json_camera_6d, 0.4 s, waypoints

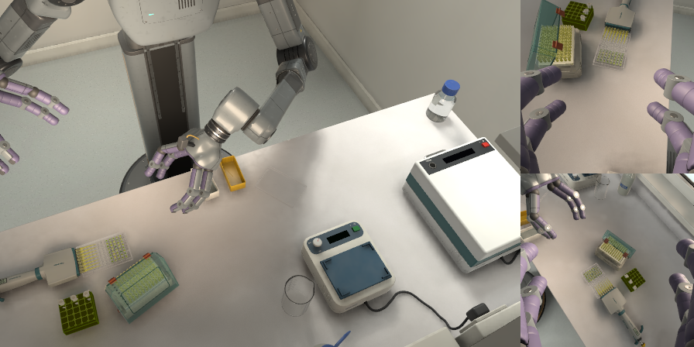R -455 -75 921, 66 66 35, -20 61 -77, 151, tips 22 -87 176, 22 87 176, -22 87 176, -22 -87 176. L -225 39 1133, -65 72 25, -60 -68 42, 103, tips 22 61 176, 22 -61 176, -22 -61 176, -22 61 176. Camera 1123, 6 -57 -82
{"right": {"position": [-0.455, -0.075, 0.921], "rotation": [0.724, -0.440, -0.532, -0.197, 0.606, -0.770], "gripper": 0.151, "thumb": [0.022, -0.087, 0.176], "index": [0.022, 0.087, 0.176], "middle": [-0.022, 0.087, 0.176], "ring": [-0.022, -0.087, 0.176]}, "left": {"position": [-0.225, 0.039, 1.133], "rotation": [-0.477, -0.125, -0.870, -0.595, -0.682, 0.425], "gripper": 0.103, "thumb": [0.022, 0.061, 0.176], "index": [0.022, -0.061, 0.176], "middle": [-0.022, -0.061, 0.176], "ring": [-0.022, 0.061, 0.176]}}

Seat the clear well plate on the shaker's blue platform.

{"right": {"position": [-0.455, -0.075, 0.921], "rotation": [0.723, -0.441, -0.532, -0.197, 0.606, -0.770], "gripper": 0.151, "thumb": [0.022, -0.087, 0.176], "index": [0.022, 0.087, 0.176], "middle": [-0.022, 0.087, 0.176], "ring": [-0.022, -0.087, 0.176]}, "left": {"position": [-0.316, 0.088, 1.137], "rotation": [-0.540, -0.144, -0.829, -0.519, -0.718, 0.463], "gripper": 0.103, "thumb": [0.022, 0.061, 0.177], "index": [0.022, -0.061, 0.176], "middle": [-0.022, -0.061, 0.176], "ring": [-0.022, 0.061, 0.176]}}
